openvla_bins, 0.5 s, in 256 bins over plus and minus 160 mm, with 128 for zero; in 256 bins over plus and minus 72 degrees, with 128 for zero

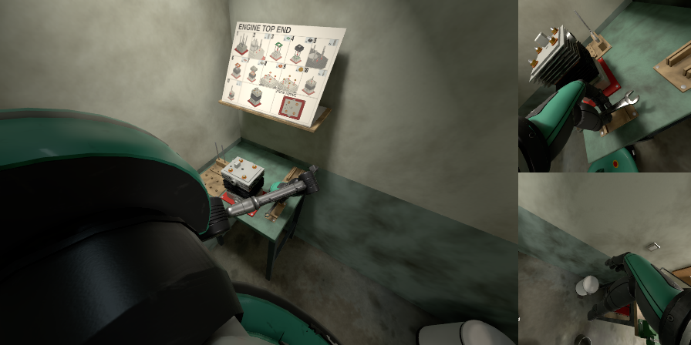R 579 178 29, 0 71 71, 68 -52 52, 96, tips 15 -12 123, 21 106 124, 4 106 125, -13 107 122, -28 104 102. L 87 120 753, 0 71 71, 82 41 -41, 8, tips 15 -36 125, 24 -59 125, 7 -60 125, -10 -43 56, -22 -42 51. Base. Head 43 45. Camera 680, 0 -71 -71

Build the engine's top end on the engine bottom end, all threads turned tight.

128 128 128 128 128 128 255 128 128 128 128 128 128 128 128 128 128 128 128 128 128 128 127 140 139 128 127 126 0 129 128 128 128 128 128 127 129 128 128 128 128 128 128 128 128 128 128 128 128
